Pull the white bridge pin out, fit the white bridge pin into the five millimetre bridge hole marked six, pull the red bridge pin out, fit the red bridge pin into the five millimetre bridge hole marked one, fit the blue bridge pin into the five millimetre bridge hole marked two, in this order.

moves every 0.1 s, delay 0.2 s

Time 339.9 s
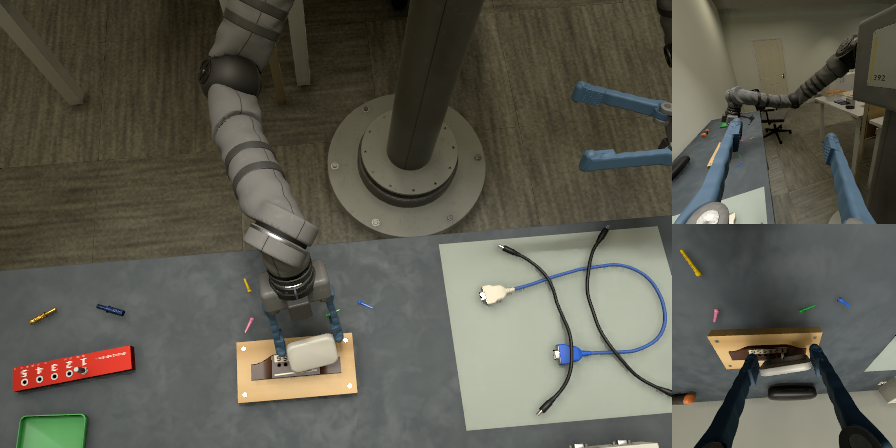C571 R485735277509591459597500523078e454701380 L582677344402507516517529594124e660716404

hold
hold
hold
hold
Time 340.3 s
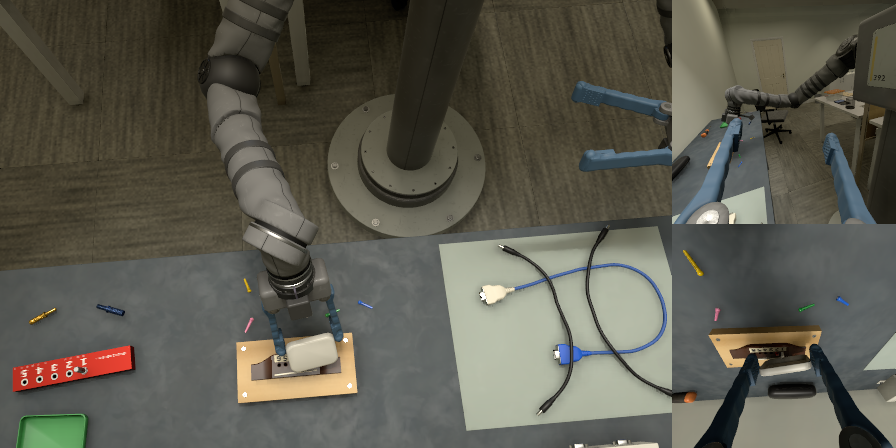C571 R485733277509590458597500523078e453700380 L582677344402507516518530594124e660716404

hold
hold
hold
hold
hold
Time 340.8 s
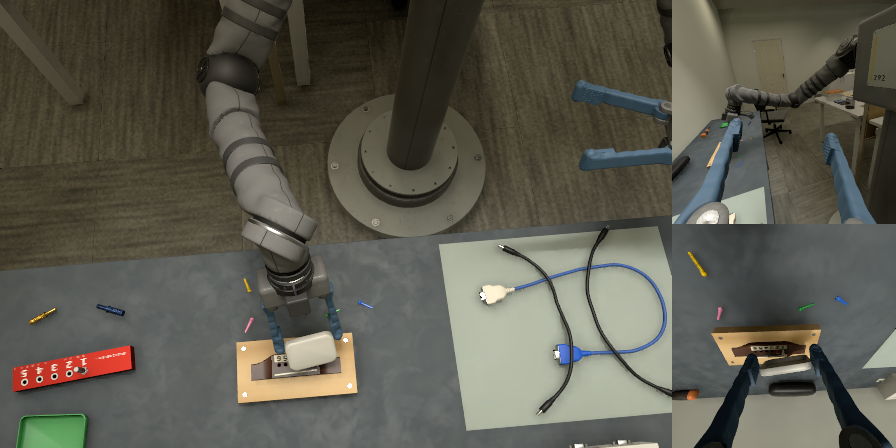C571 R485732278509590458597501523078e453700380 L582677344402507516518530594124e660716404

R500497499
R500494498
R500489496498496503500
R499487493495491507500
R497487490490483513500
R495490487486476518500
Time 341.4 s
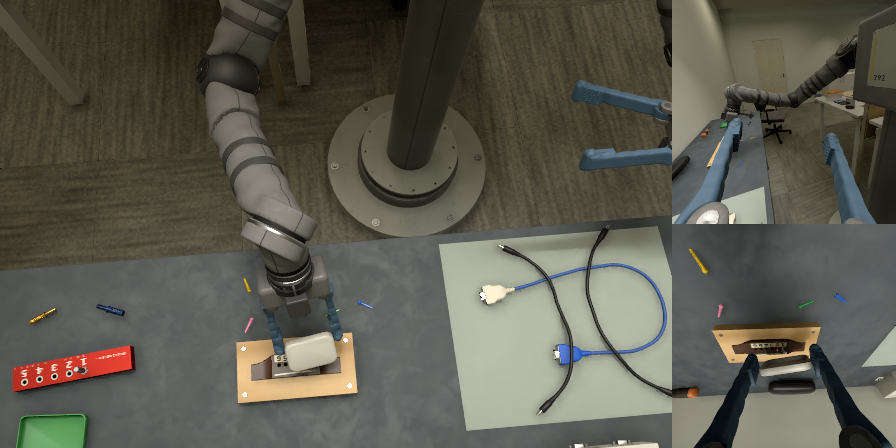C571 R485730277509590458597501524078e453699379 L582677344402507516517530594124e660716404

R494493485483471522500
R494494484481469524500
R494495484481468525500
R495495485480467525500
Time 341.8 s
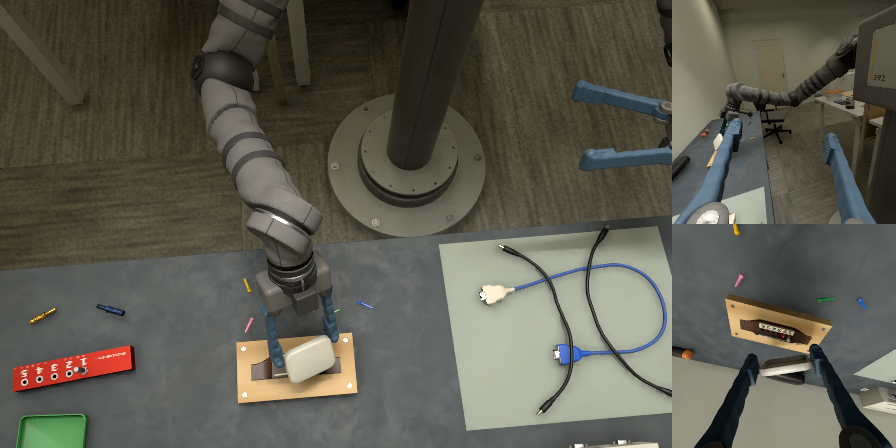C571 R484727273504585447586524545078e450698380 L582677344402507516517530594124e660716404

R494494485480467525500
R494494485480467525500
R495494484481467525500
R496495484481467526500
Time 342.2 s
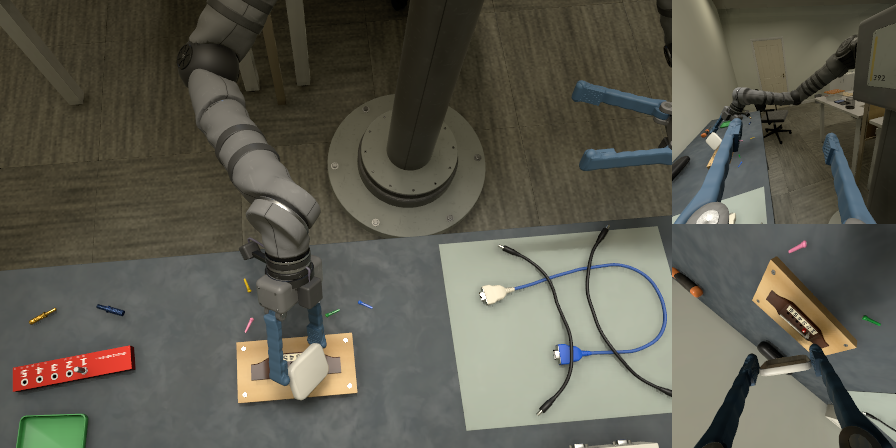C571 R481725268504572431551558563078e444698386 L582677344402507516517530594124e660716404

R495497484482468527500
R494499484484469529500
R494503483486472532500
R494506481488475535500
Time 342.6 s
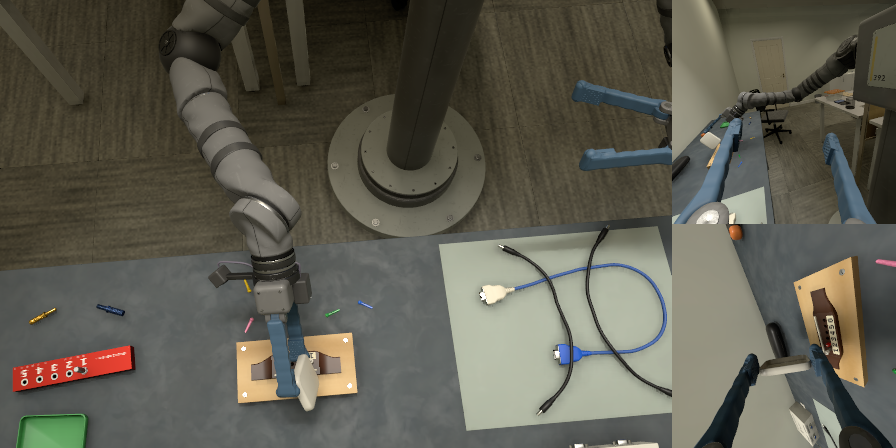C571 R480723262513558420504580559078e437695390 L582677344402507516517530594124e660716404

R494510480490477537500
R494510479490478538500
R494511479491479539500
R494511479490479539500
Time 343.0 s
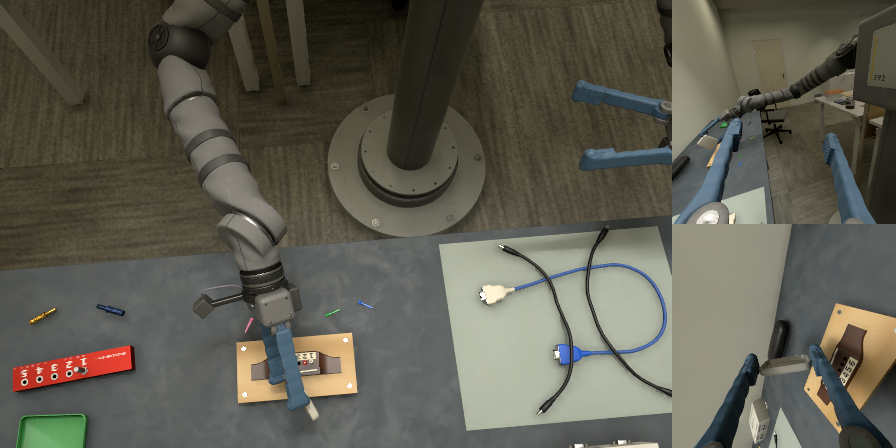C571 R478725255516552416449577538078e435689386 L582677344402507516518530594124e660716404

R494510479490479539500
R494510479490479539500
R494511479491479538500
R495512480491481537500
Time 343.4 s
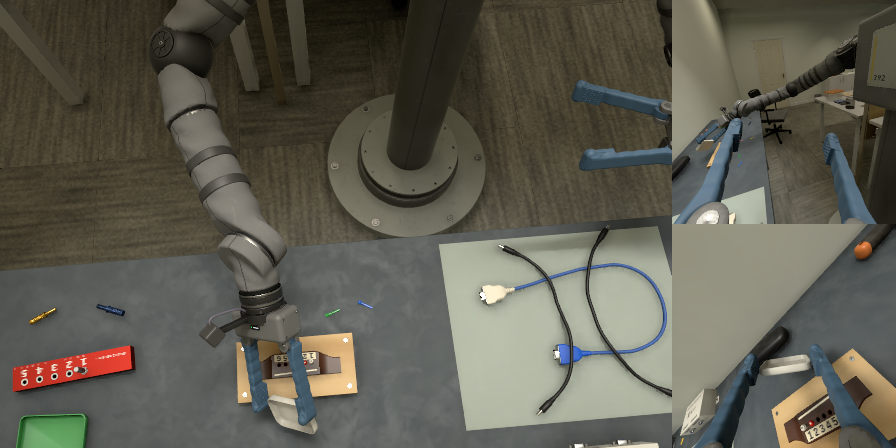C571 R475729247514550415412546513078e438684380 L582677344402507516518530594124e660716404

R495515484493484530500
R497519489495489521500
R498521496497494512500
R499521502
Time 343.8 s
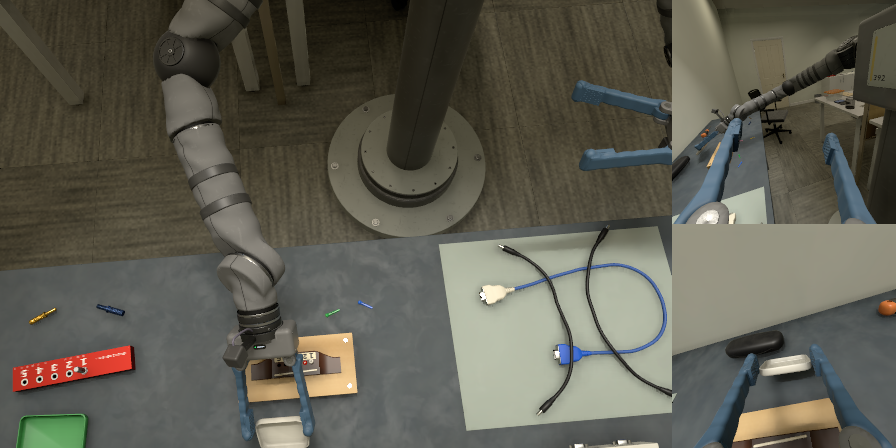C571 R474734241513548413401507489078e443681375 L582677344402507516518530594124e660716404

R499519507
R498515509
R498518510
R498516507
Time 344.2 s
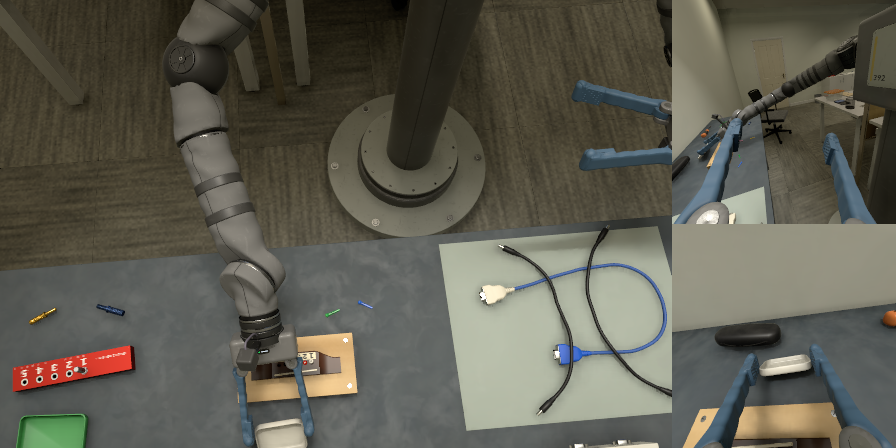C571 R473739241513546412401500486079e444684375 L582677344402507516518530594124e660716404

R499515506
R499514504
R499512503
R500508501
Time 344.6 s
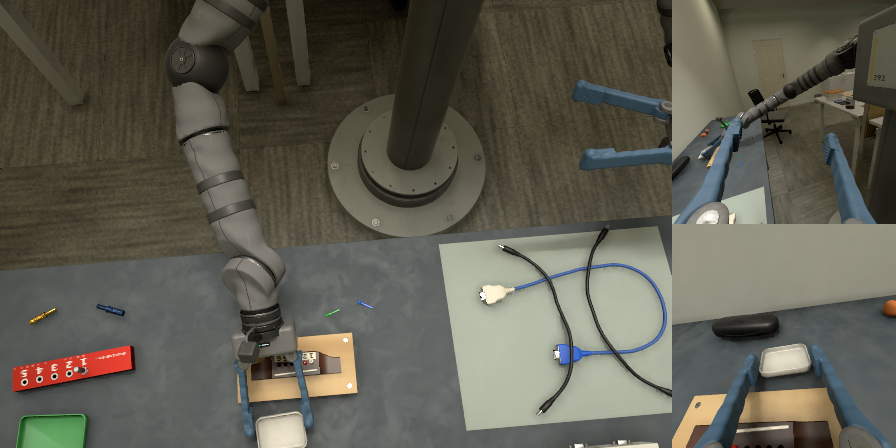C571 R473744244513546412401500486079e444688377 L582677344402507516517530594124e660716404

Re502504501
hold
hold
hold
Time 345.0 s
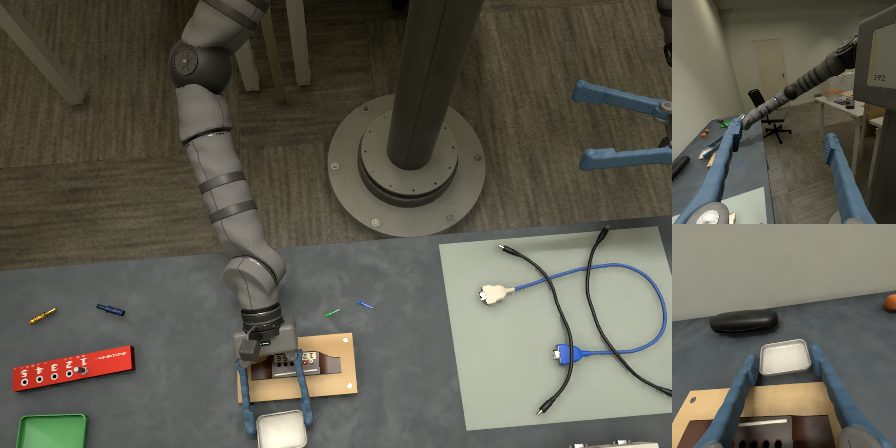C571 R473746244513546412401500486078e444690378 L582677344402507516517530594124e660716404

hold
R500504501501500500519
hold
R500502501
R500501501
R500497501
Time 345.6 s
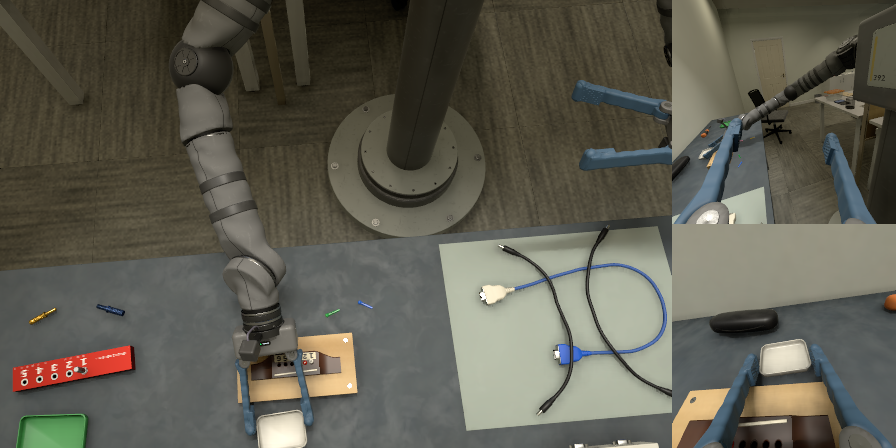C571 R473746244513546412401500486078e444690378 L582677344402507516517530594124e660716404

R498492501
R499483502
R499474504
R500467505501501500500
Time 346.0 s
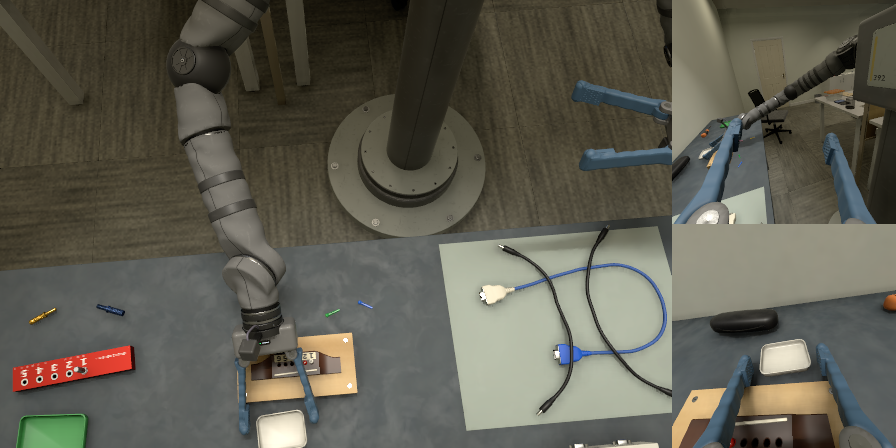C571 R473745245513547413401500486098e444689378 L582677344402507516518530594124e660716404

R500465507502502499460
R503473509504507498460
R504483511506512496460
R507492512507517494500e507511501
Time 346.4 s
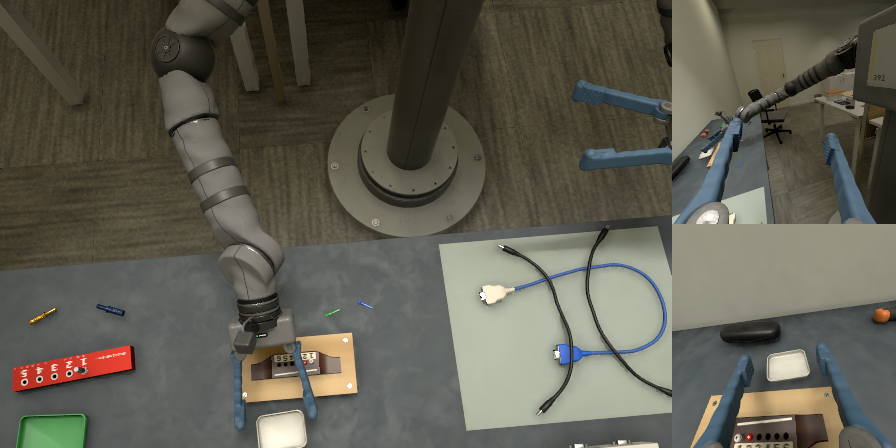C571 R472735247511548413401501488098e439684380 L582677344402507516517530594124e660716404

R507498513509520493460e512514498
R508502514510521493460
R507502513510521493460
R508503514510521493460
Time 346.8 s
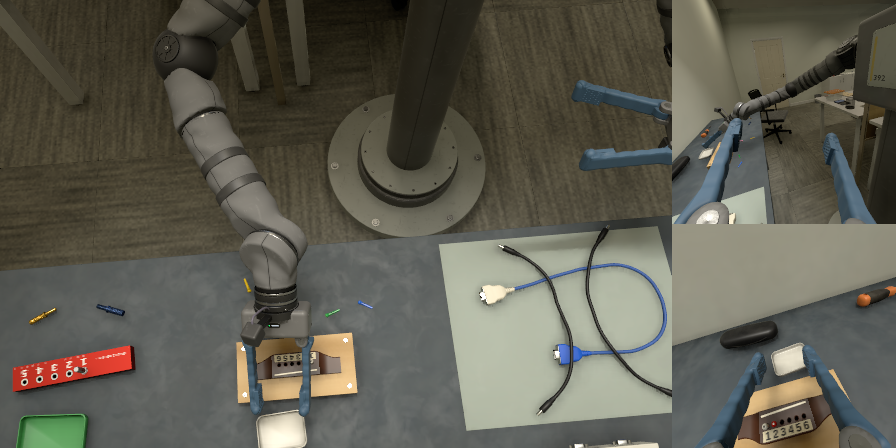C571 R475732251498555417401508507058e439686381 L582677344402507516518530594124e660716404

R508503514510522494460
R509503514510522494482
R509503514510522493500
R508503515510522493500
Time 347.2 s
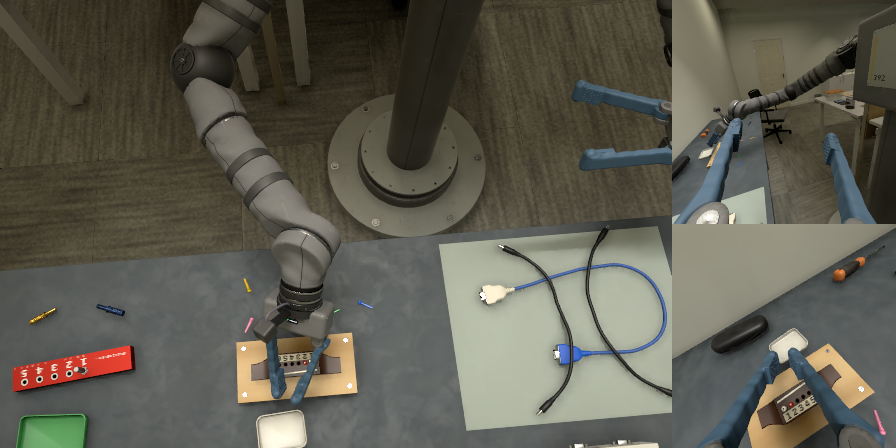C571 R477733256484565426407514533013e445689377 L582677344402507516518530594124e660716404

R509503515510522493500
R509503515511522493500
R509503515511522493500
R509503515511522493500
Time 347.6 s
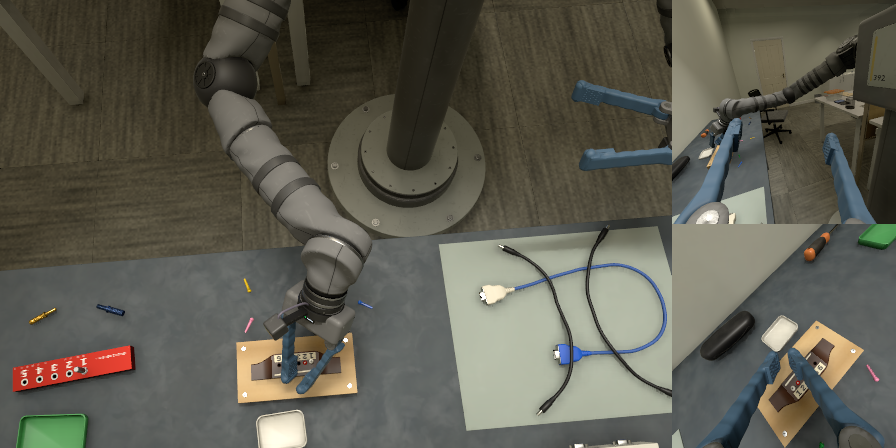C571 R481734262471576442422517560013e457691371 L582677344402507516518530594124e660716404

R509503515510521493500
R509503515510521494500
R509502514510520494500
R508502511508516495500
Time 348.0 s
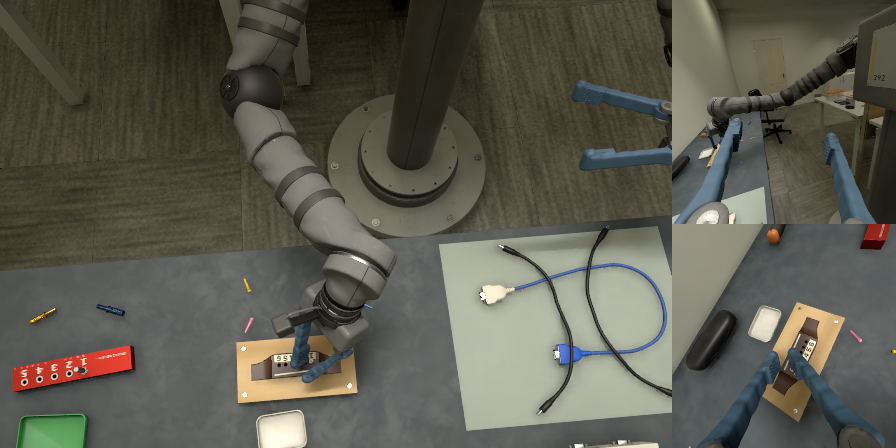C571 R484735267466585460442515580013e467691366 L582677344402507516518530594124e660716404

R505501508506511497500
R502501505503506498500
hold
hold
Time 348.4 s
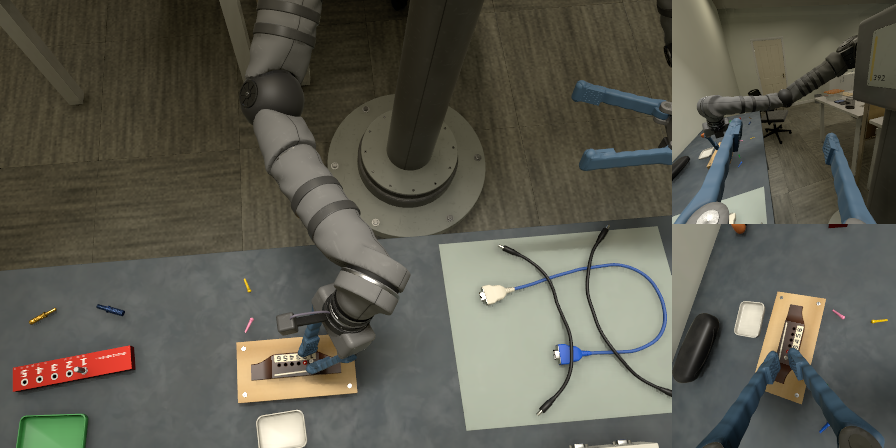C571 R486735270465589471455511589013e473690363 L582677344402507516518530594124e660716404

hold
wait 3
R498504498
R497508497
R495514495
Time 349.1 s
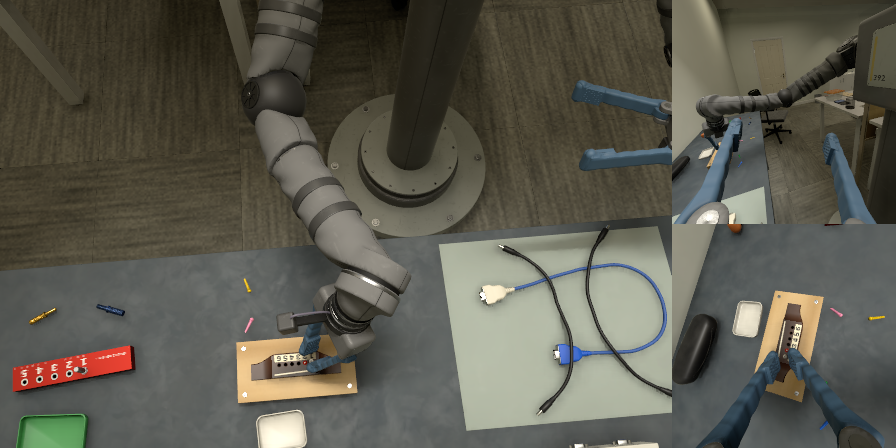C571 R486735270465590472456511589013e474690363 L582677344402507516517530594124e660716404

R494516494
R495515495
R496510497
R498506499
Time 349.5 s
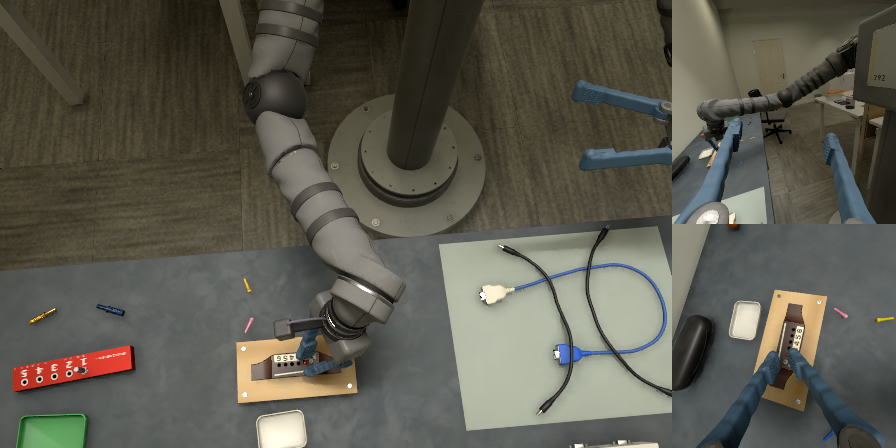C571 R484740268465590472456510589013e474690363 L582677344402507516517530594124e660716404

hold
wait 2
R499502500500500500493
R499502500500500501493
R499502500500500501493
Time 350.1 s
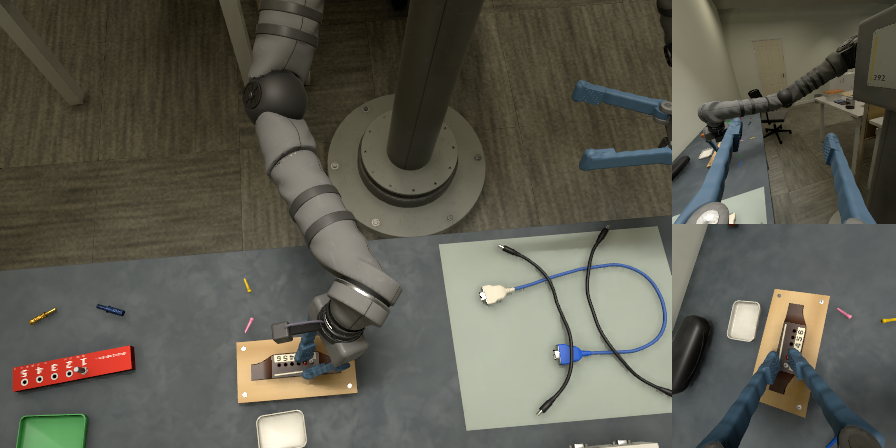C571 R484741268465590472456511589013e474690363 L582677344402507516517530594124e660716404

R499502500500500500494
hold
hold
hold
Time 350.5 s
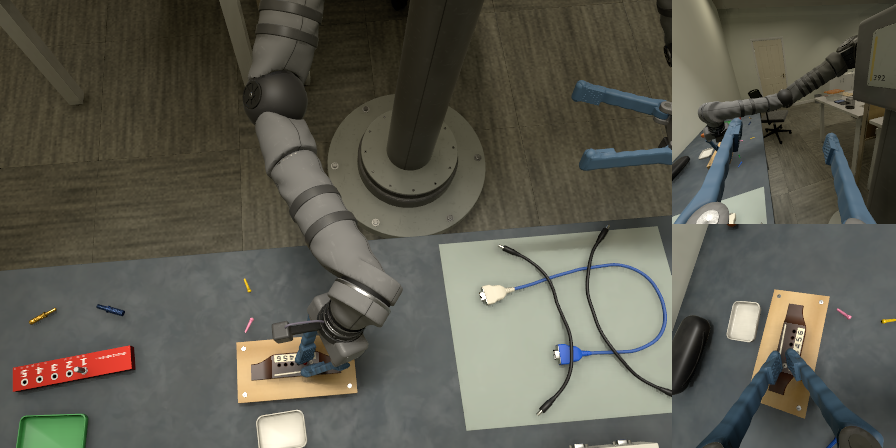C571 R483742268465589472456511589006e474690363 L582677344402507516517530594124e660716404

hold
R500501500
hold
hold
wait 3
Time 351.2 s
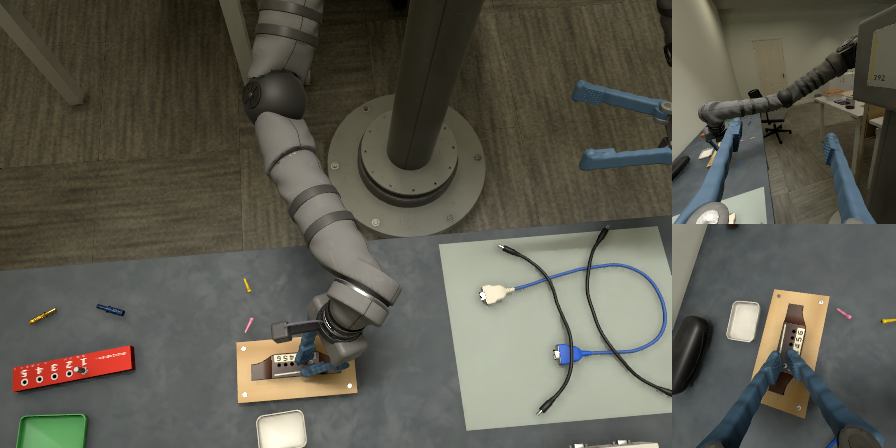C571 R483742268465589472456511589006e474690363 L582677344402507516517530594124e660716404

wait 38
R500500500
R500499500
hold
hold
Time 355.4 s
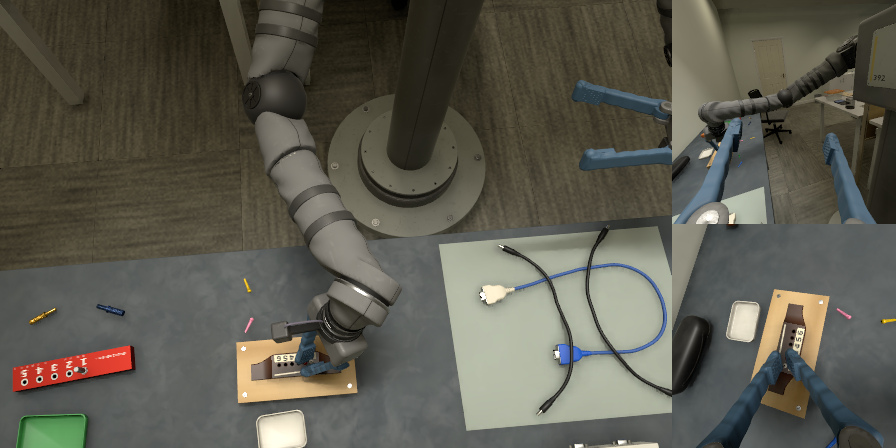C571 R483742268465589472456511589006e474690363 L582677344402507516517530594124e660716404

hold
hold
R501499499500500500506
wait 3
R500500500
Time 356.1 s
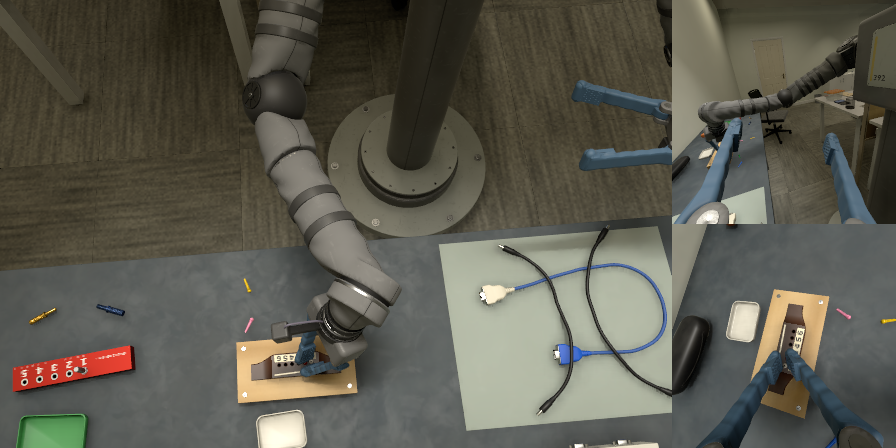C571 R483742268465590472456511589007e474690363 L582677344402507516518530594124e660716404

hold
R499500501500500500497
hold
hold
hold
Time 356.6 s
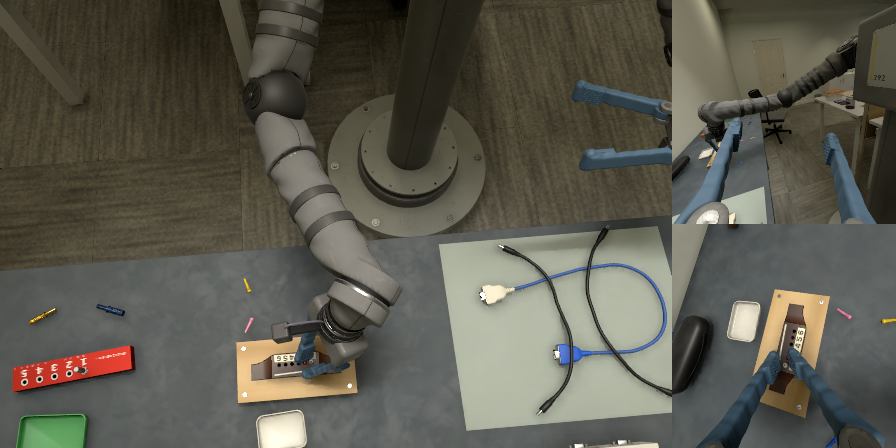C571 R484741268465590472456511589012e474690363 L582677344402507516517530594124e660716404

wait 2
R500501500
hold
R500502500500500500492
hold
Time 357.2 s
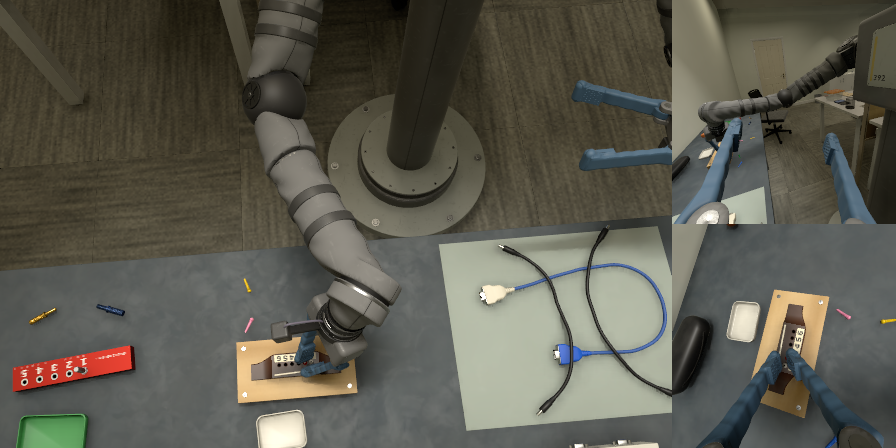C571 R483741268465590472456511589008e474690363 L582677344402507516517530594124e660716404

hold
hold
hold
hold
R501500499
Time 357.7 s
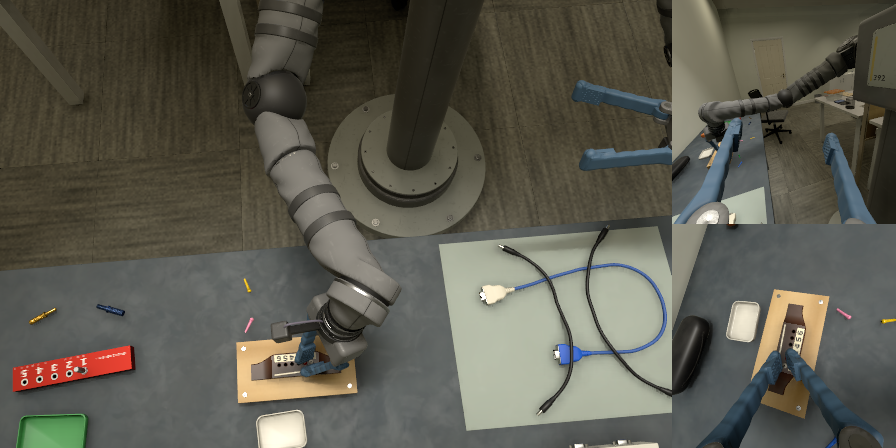C571 R483742268465590472456511589006e474690363 L582677344402507516517530594124e660716404

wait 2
R501498499
R500495499500500500500
R500491499
R500487499
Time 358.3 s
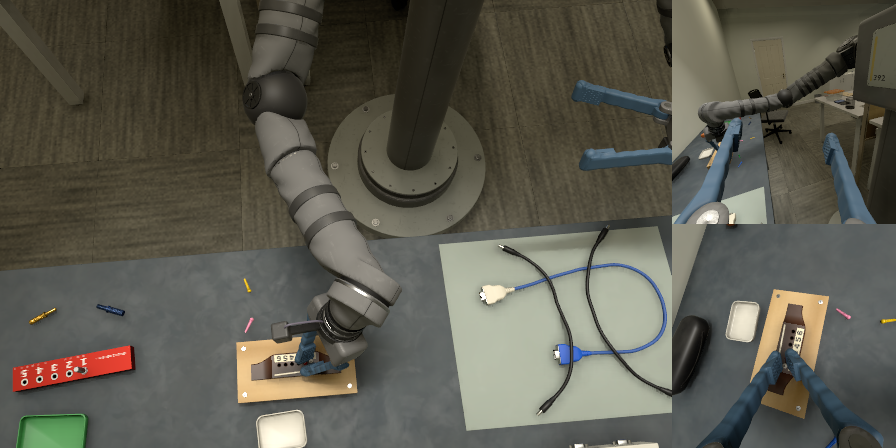C571 R483742268465590472456510589005e474690363 L582677344402507516517530594124e660716404

R500485499
R499486500
R492489499
R484492499
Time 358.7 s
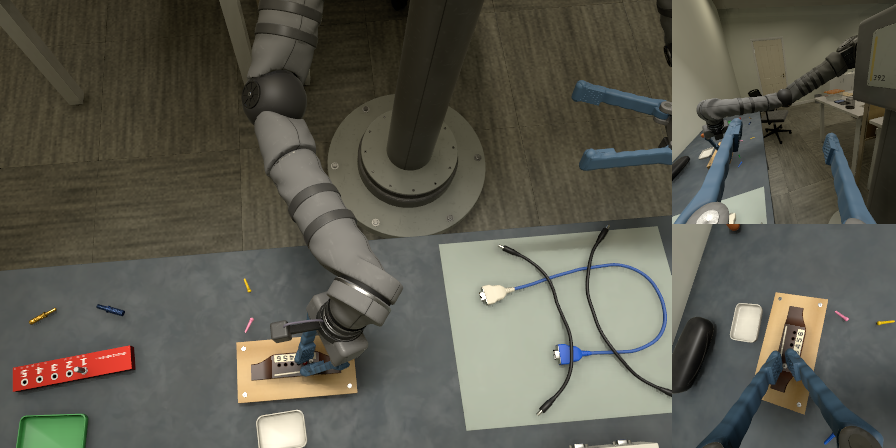C571 R484738268465590472456510589005e474689363 L582677344402507516517530594124e660716404

R476496498
R472498498
R472501498
R475504498
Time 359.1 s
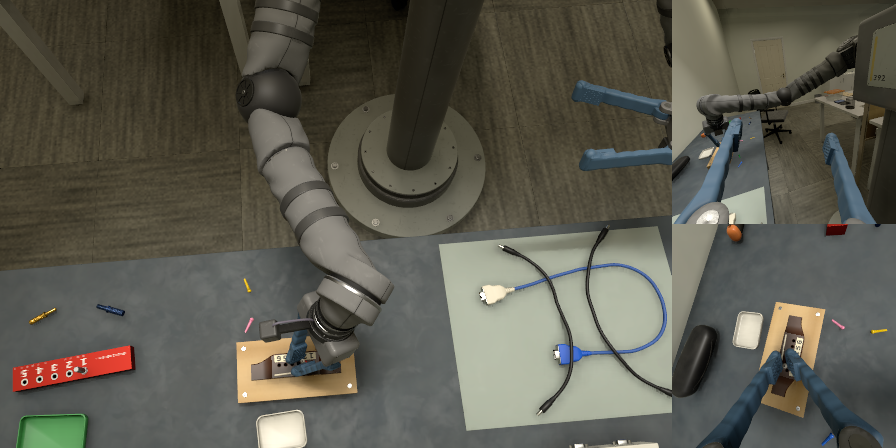C571 R479735268465590472456510589005e471688363 L582677344402507516517530594124e660716404

R483506499
R491507499
hold
hold
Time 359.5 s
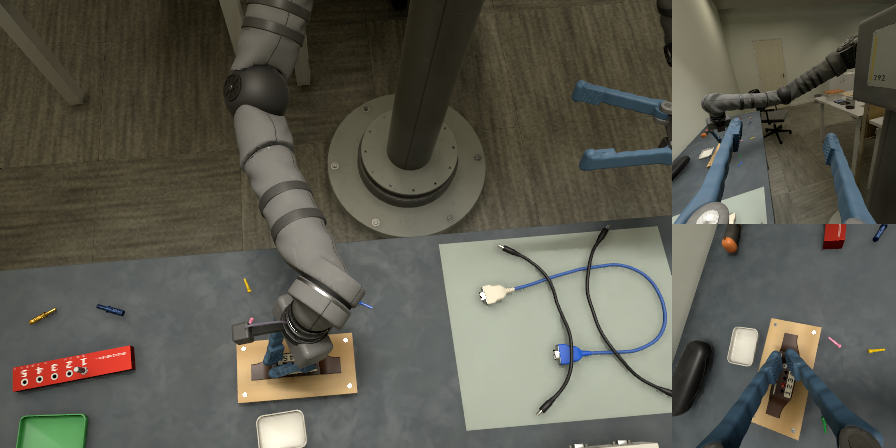C571 R470736267465590472456510589005e467687364 L582677344402507516517530594124e660716404

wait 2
R500501500
R500502501
R500503501
R500503501
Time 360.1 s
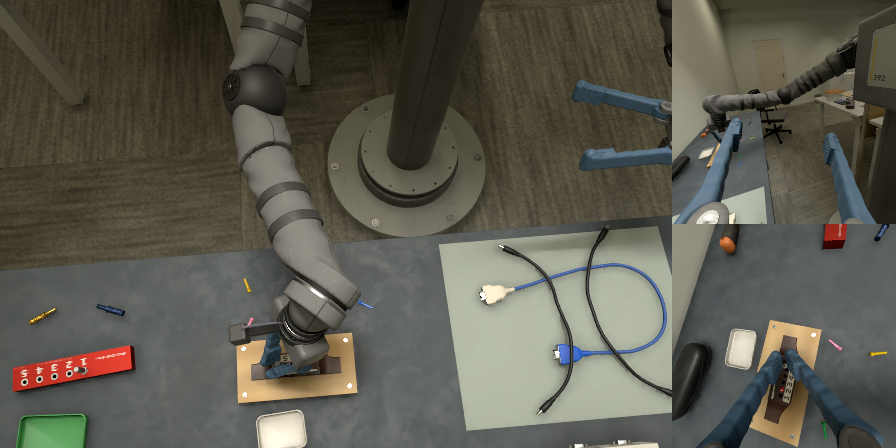C571 R470737267465590472456510589005e467687364 L582677344402507516517530594124e660716404

R500503500
R500504500
R500504500
R500503500
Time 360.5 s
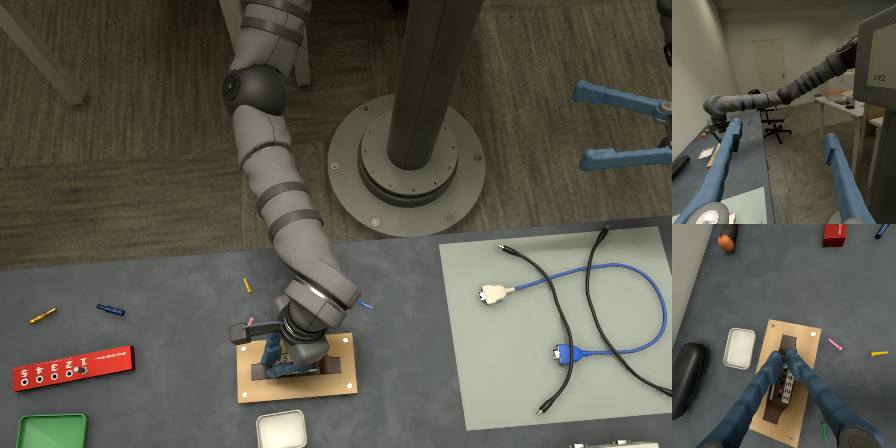C571 R470738267465590472456510589005e467688364 L582677344402507516517530594124e660716404

R500502500
hold
hold
hold
